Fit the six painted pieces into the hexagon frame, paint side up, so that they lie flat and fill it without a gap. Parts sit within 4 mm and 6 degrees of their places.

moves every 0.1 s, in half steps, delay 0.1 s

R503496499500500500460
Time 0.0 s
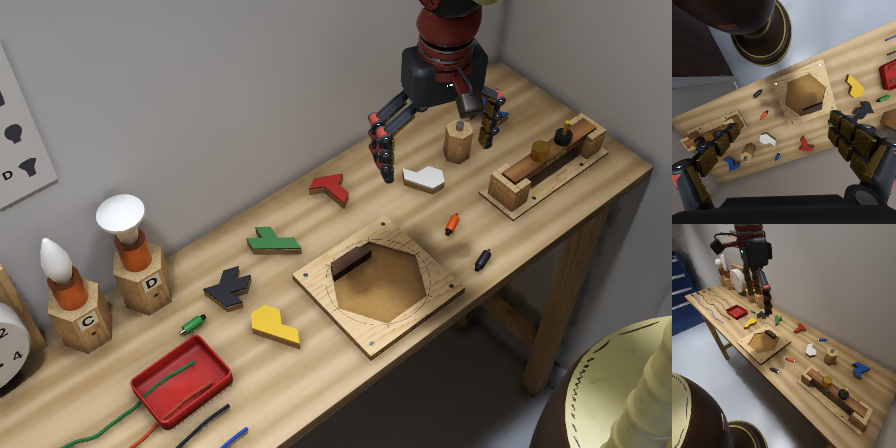C551 R527699445501600500405501467132e587574379

R500494504500500500460
R495492515500498500460
R487490534500496500500
R478490556500494500500
R468490578500490500500
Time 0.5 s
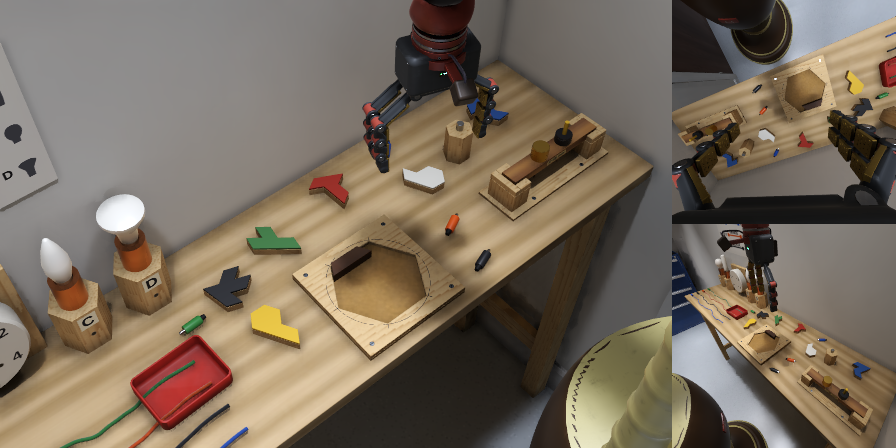C551 R525698451501600500406501465132e585575382

R461494594502488501460
R458496602502488501500
R458496602502488501500
R463496589502488501500
R471496572502490501500
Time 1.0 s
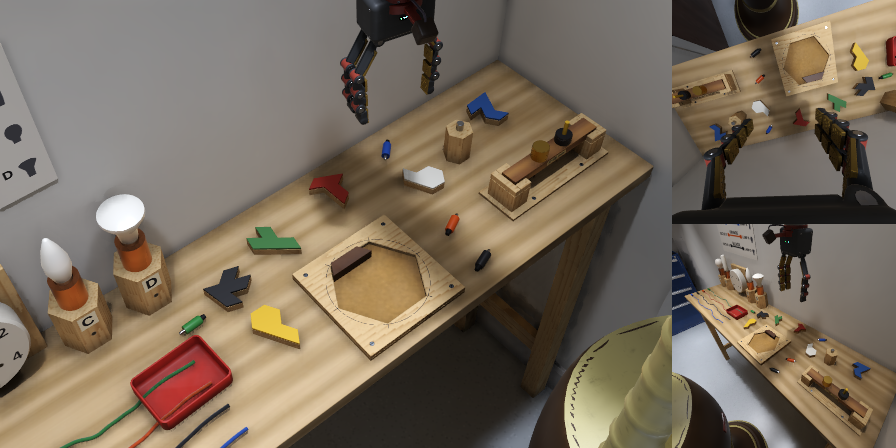C551 R514697477501600499411501455094e573582400

R481496548504494502500
R490496528
R498496510
R501498503501498503500
hold
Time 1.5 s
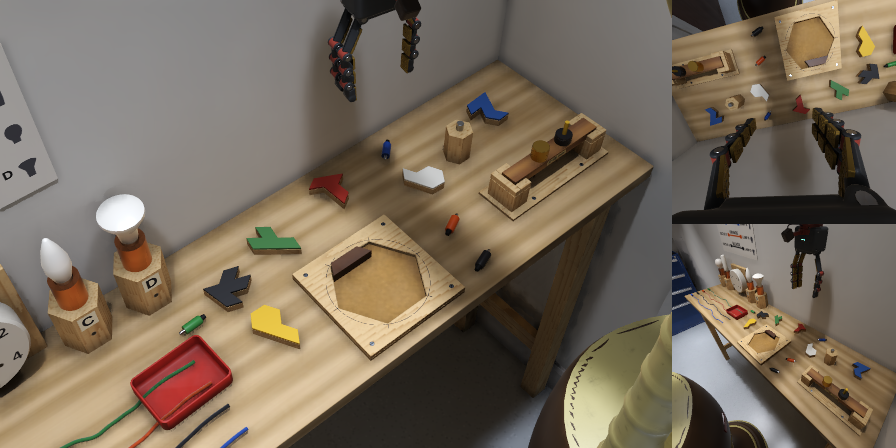C551 R510698487501600500412501452091e568587409

R503500499500500500500
hold
hold
hold
hold
hold
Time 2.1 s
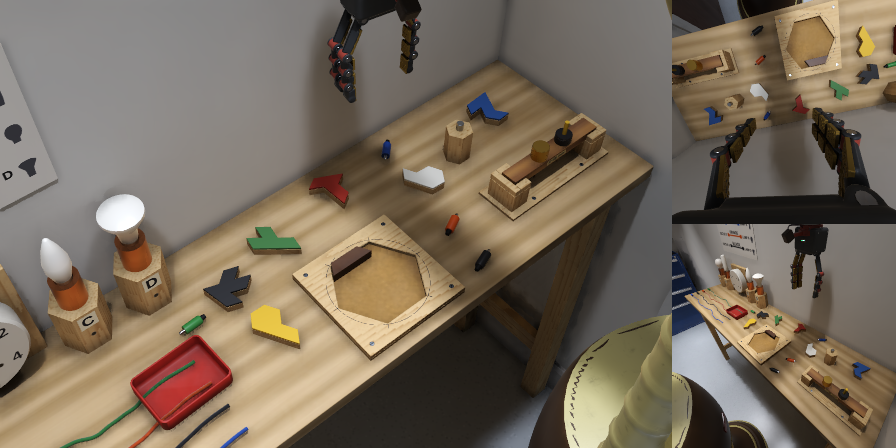C551 R509698487501600500413501451091e568587409

hold
R505494498
R506492496
hold
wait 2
R508504501500496500476
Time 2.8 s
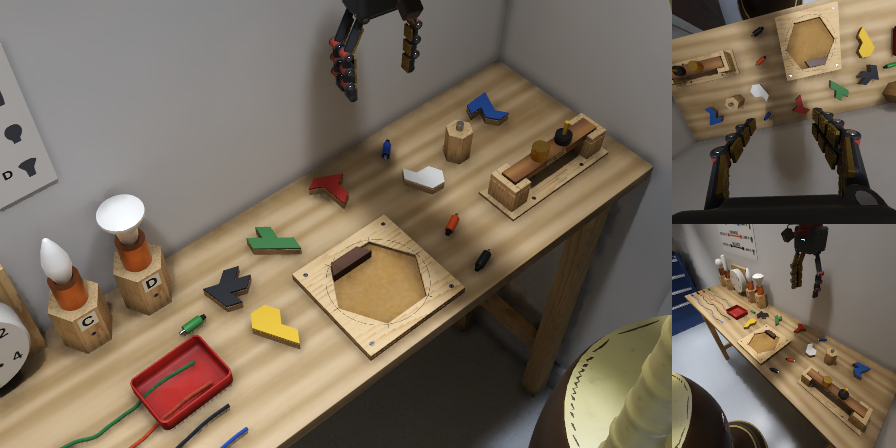C551 R510697486501600500413501451091e568587409

R515514505500490500500
R527532508500482500500
R537548510500472500500
R546562514502466501500
R552568516502462501500
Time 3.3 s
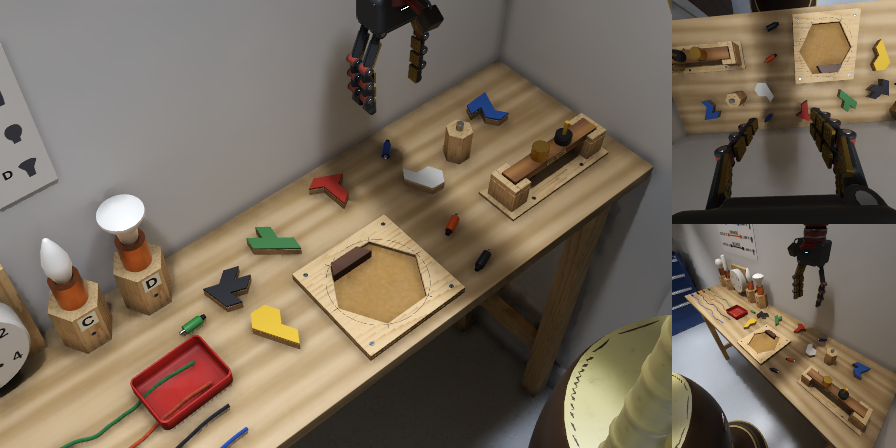C551 R516706489501600500422501437081e569588411

R554570517500460500500
R554570517500460500500
R548570515502462501500
R543570512502468501500
R531568509503478499500
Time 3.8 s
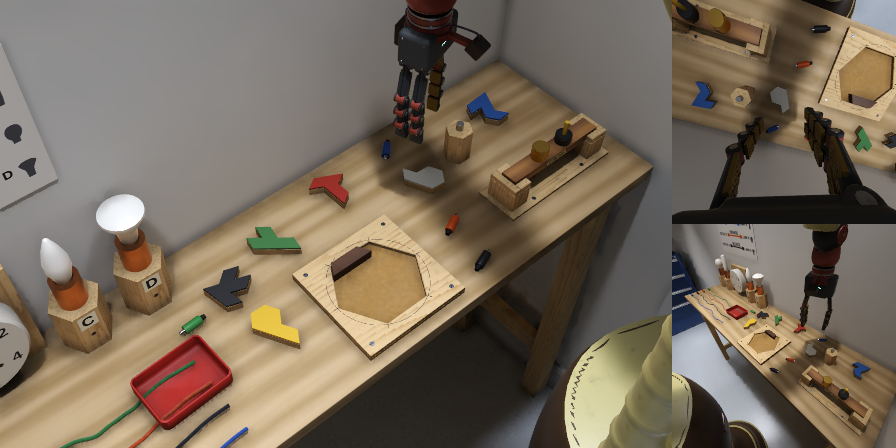C551 R529726493500600500449500414067e571593419

R520570504503486499500
R510570502502492501500
R506566501
R503554499
R503538497
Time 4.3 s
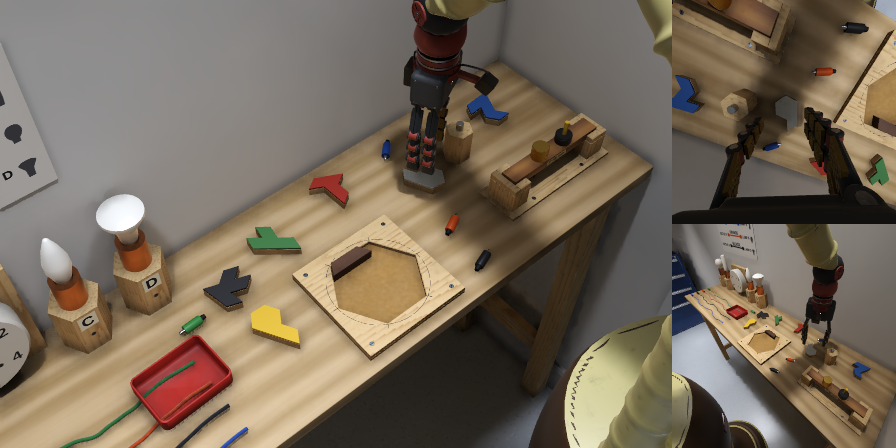C551 R532746494500600500458500409067e568602427

R503522497
R503508499
R503500499
R503498499
hold
hold
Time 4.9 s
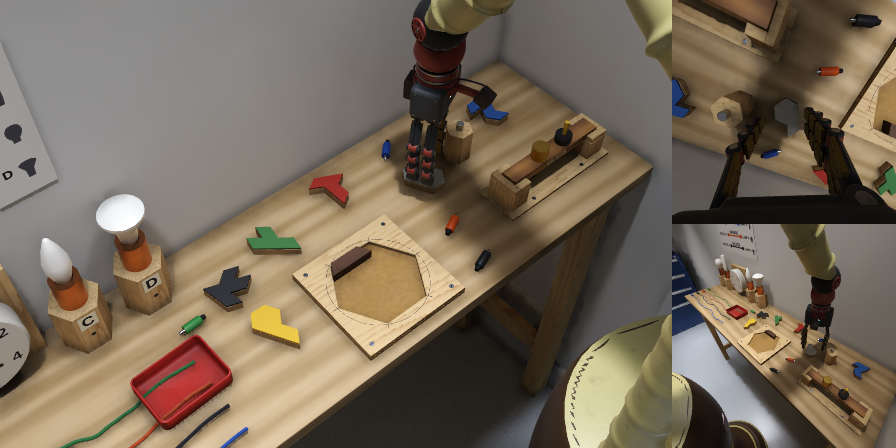C551 R533751494500600500458501409067e567605429

hold
R502502496
R501510494
R501520492
R502526495500500500486
R502524496
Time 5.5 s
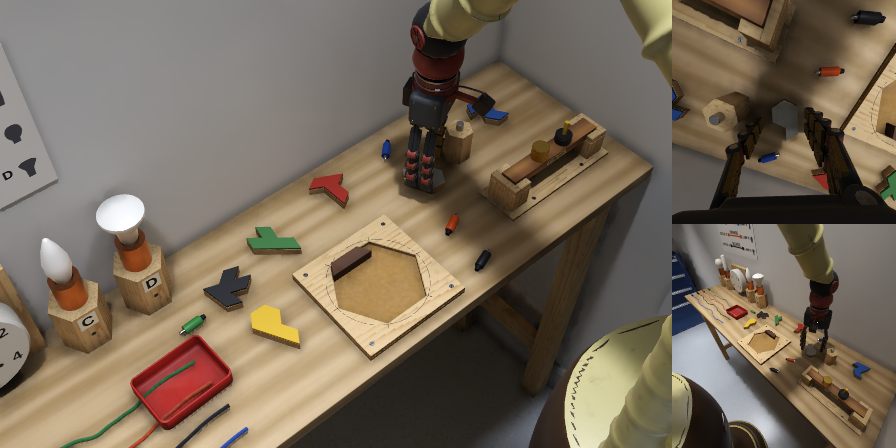C551 R532754493500600500458500409067e566606430

R502516496
R503506497
hold
hold
R503496499500500500482
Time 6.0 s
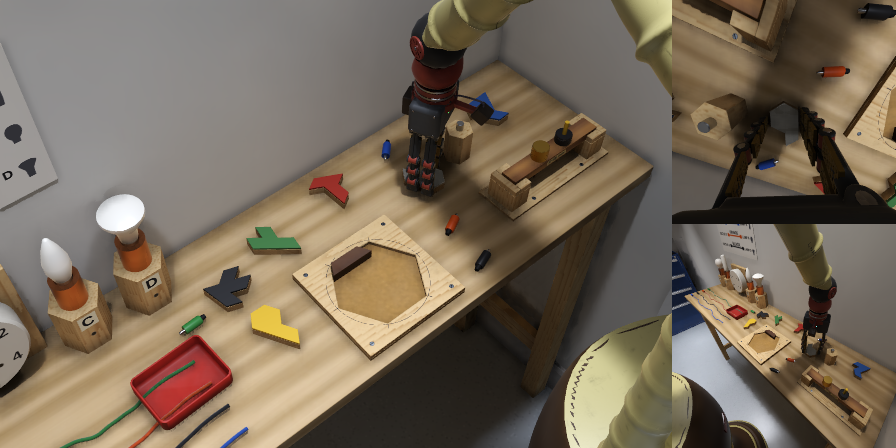C551 R532758493500600500458500409053e565609432

hold
hold
hold
hold
hold
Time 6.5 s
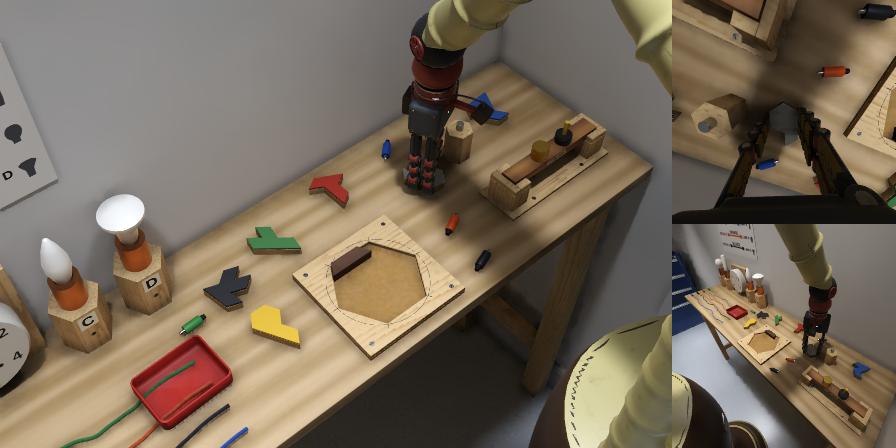C551 R532758493501600500458500409044e565609432

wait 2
R503486499
R502474496500502500500
R499456488500512500500
R495444476500526500500
R488444462500546500500
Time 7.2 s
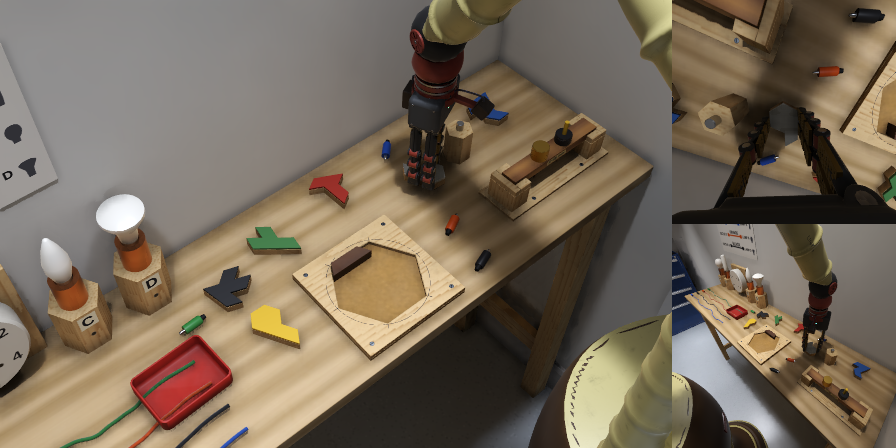C551 R532753492501600500454500411043e566606429

R485458445500562500500
R481478435500576500500
R478492429497584501500
R477498427497588501500
R477496427499588502500
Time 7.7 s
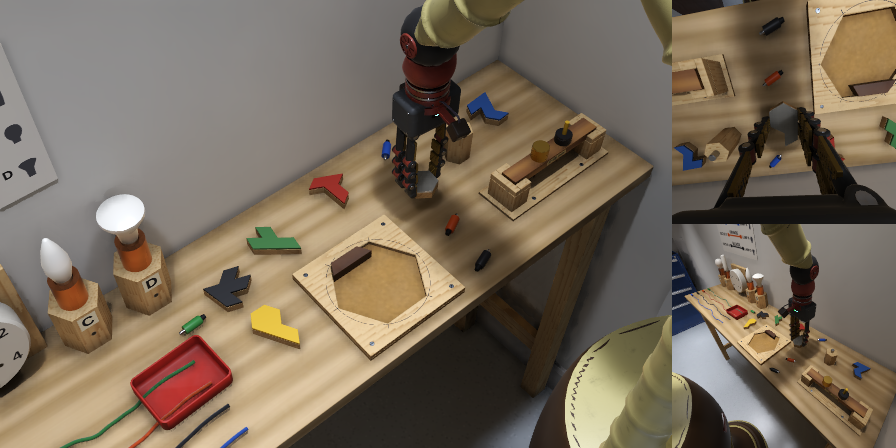C551 R527745478501600501412501452043e566597418

R478496425499588502500
R480498426499588502500
R480500426497590501500
R479502428497588501500
R480510437500578500500
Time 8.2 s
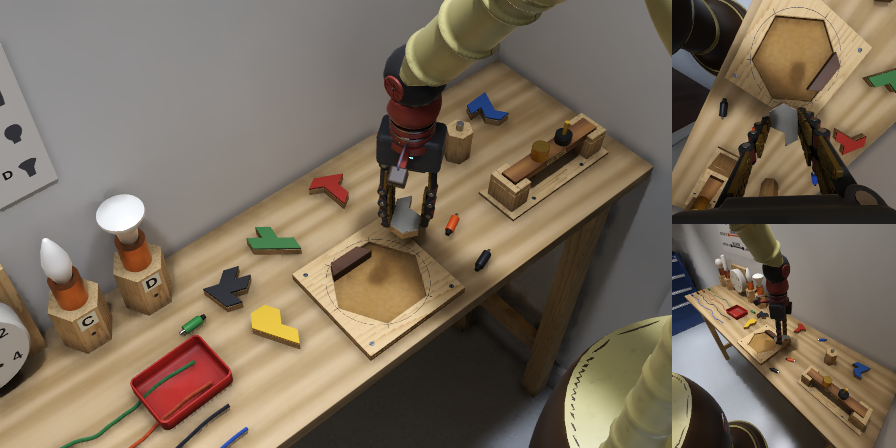C551 R520745458501600501405500533043e563593408

R485520443500568500500
R489520460499548502500
R495516476499530502500
R500508489499514502500
R502502496
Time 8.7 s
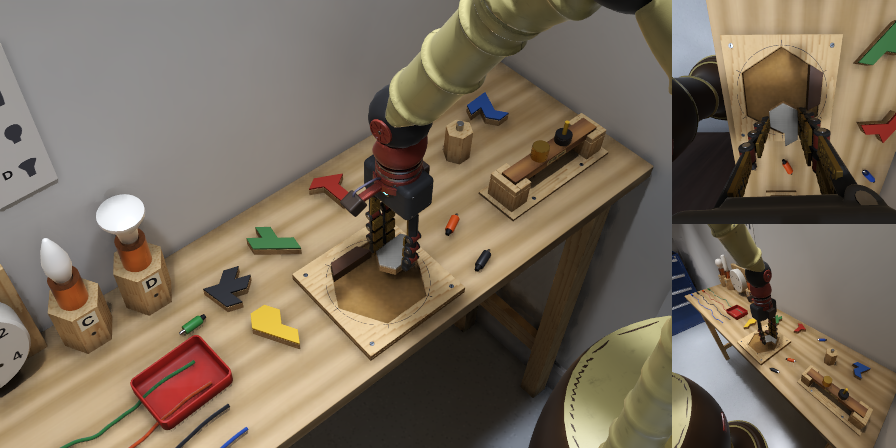C551 R516750446501600501436500577043e559594404

hold
hold
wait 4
R502498496
R502498495
R502500495
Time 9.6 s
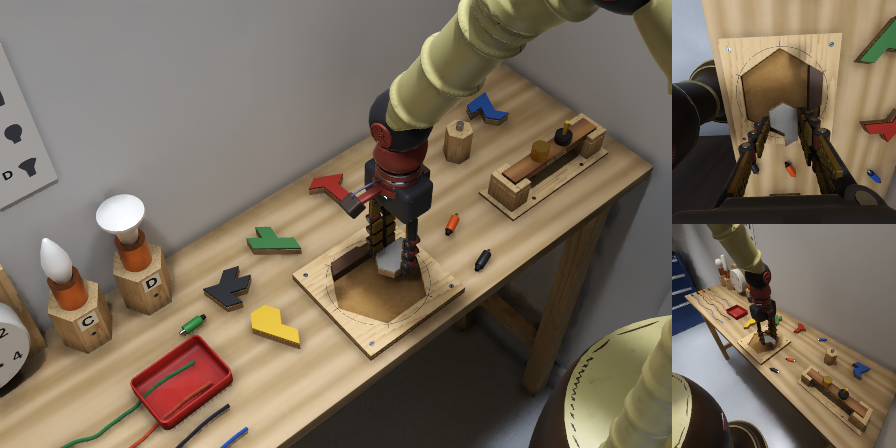C551 R516751445500600500437500578043e559595404

R502502496
R502508496
R501512498
R503516499
R503516499
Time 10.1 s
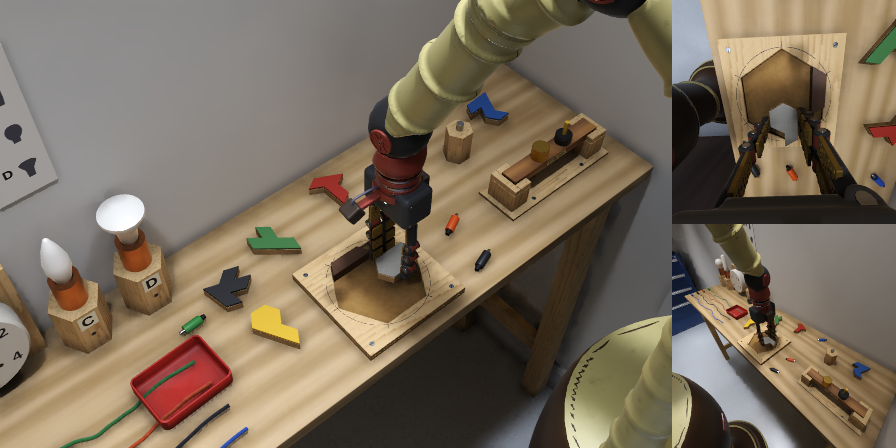C551 R516753444501600500437500578043e558596405

R503510499
R503504499
hold
hold
hold
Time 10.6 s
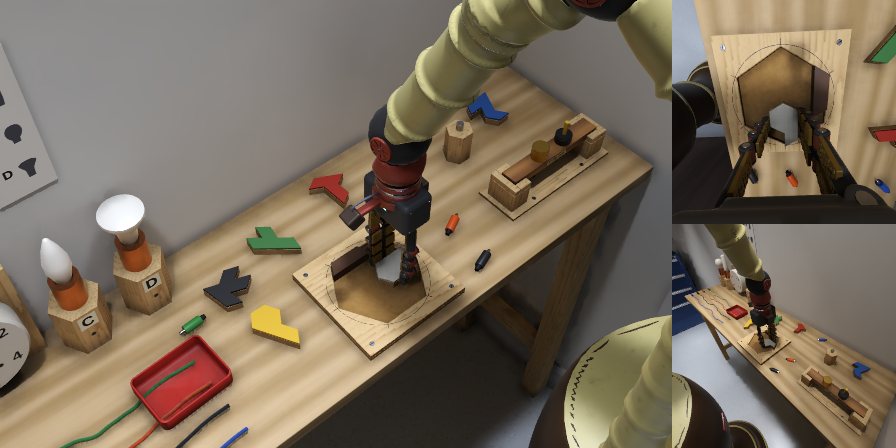C551 R516756445500600500437500578043e557598406

hold
R502498501
R504498502500500500515
R504498502500500500507
hold
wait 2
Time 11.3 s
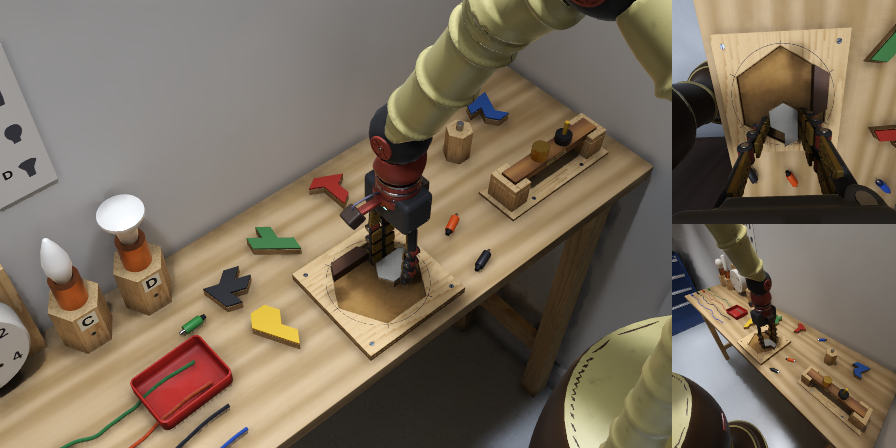C551 R516756445500600500437500578049e556598406

hold
hold
hold
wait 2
R501486498
R503474499500500500538
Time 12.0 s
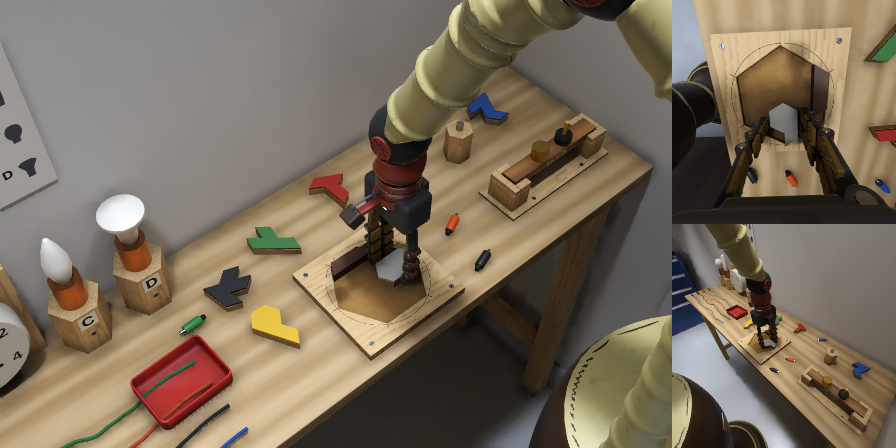C551 R516756445501600500437500577051e556598406

R509454510
R517438525
R529428550500498500500
R540426574
R550438596500498500500
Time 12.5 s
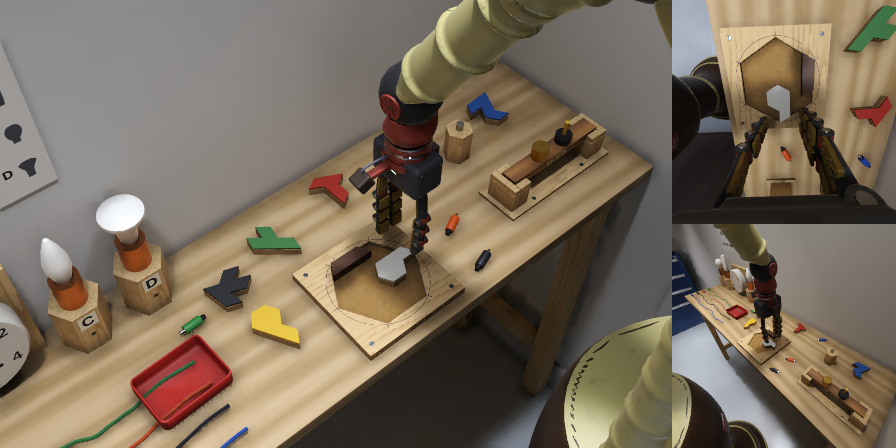C551 R520742453500600500436500577051e564592404

R558458606
R560478612501496498500
R560490613
R560496613501496498500
R562498612503496499500
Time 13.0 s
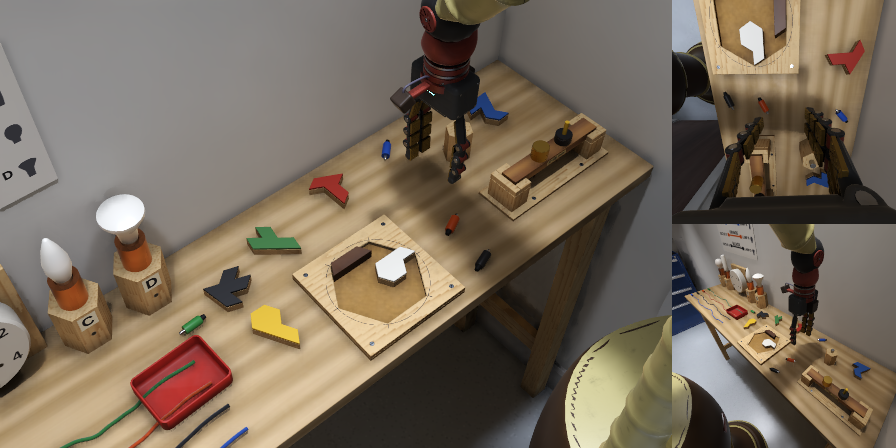C551 R535734482500600499434500575072e572592414

R563496610503496499500
R563496610
R560502612503498499500
R560508612503496499500
R559520609503496499500
